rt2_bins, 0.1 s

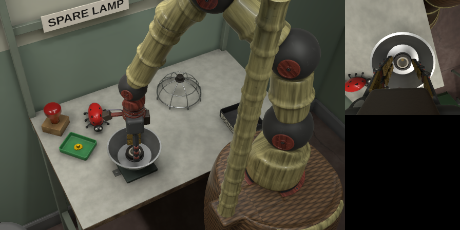R 346 300 90, 0 0 -100, -96 28 0, 61. Camera -504 625 1241, 60 -32 -74, -43 -90 4

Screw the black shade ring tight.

0 128 128 128 127 128 117 129
